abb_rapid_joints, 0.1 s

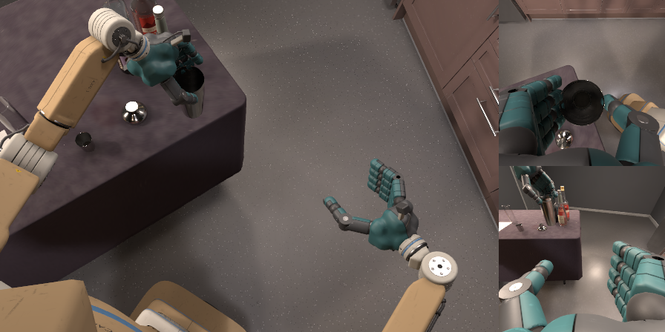R joints 25 28 61 97 -70 6, 647 -220 224, 42 84 -34, 89 -45 0, 114, tips 0 -72 180, 43 68 184, 14 68 184, -14 68 184, -43 68 184. L joints 34 31 81 -130 90 -125, 659 295 267, 35 -36 -86, -71 -71 0, 74, tips 0 52 180, 43 -48 183, 14 -48 183, -14 -48 183, -43 -48 183. Torso joints 747. Camera 202 -123 1225, 33 15 -93, 52 -85 5
T_ROB_R: MoveAbsJ [25.2,28.2,61.2,96.5,-70.1,5.6], vmax, fine, tool0;
T_ROB_R: g_MoveTo 114.3;
T_ROB_R: Set_thumb [0.0,-71.9,180.3];
T_ROB_R: Set_index [42.7,68.2,183.5];
T_ROB_R: Set_middle [14.2,68.2,183.5];
T_ROB_R: Set_ring [-14.2,68.2,183.5];
T_ROB_R: Set_little [-42.7,68.2,183.5];
T_ROB_L: MoveAbsJ [33.6,31.1,80.8,-129.7,89.8,-125.4], vmax, fine, tool0;
T_ROB_L: g_MoveTo 74.1;
T_ROB_L: Set_thumb [0.0,52.1,179.9];
T_ROB_L: Set_index [42.7,-47.8,183.5];
T_ROB_L: Set_middle [14.2,-47.8,183.5];
T_ROB_L: Set_ring [-14.2,-47.8,183.5];
T_ROB_L: Set_little [-42.7,-47.7,183.5];
Set_torso [746.8];

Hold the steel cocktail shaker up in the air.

T_ROB_R: MoveAbsJ [25.0,23.4,63.0,93.2,-66.7,7.1], vmax, fine, tool0;
T_ROB_R: g_MoveTo 115.0;
T_ROB_R: Set_thumb [0.0,-72.4,179.9];
T_ROB_R: Set_index [42.7,68.6,183.5];
T_ROB_R: Set_middle [14.2,68.6,183.5];
T_ROB_R: Set_ring [-14.2,68.6,183.5];
T_ROB_R: Set_little [-42.7,68.6,183.5];
T_ROB_L: MoveAbsJ [37.2,26.2,77.2,-133.3,90.1,-128.0], vmax, fine, tool0;
T_ROB_L: g_MoveTo 59.1;
T_ROB_L: Set_thumb [0.0,33.0,177.3];
T_ROB_L: Set_index [42.7,-39.4,182.7];
T_ROB_L: Set_middle [14.2,-38.8,182.5];
T_ROB_L: Set_ring [-14.2,-39.4,182.7];
T_ROB_L: Set_little [-42.7,-39.3,182.7];
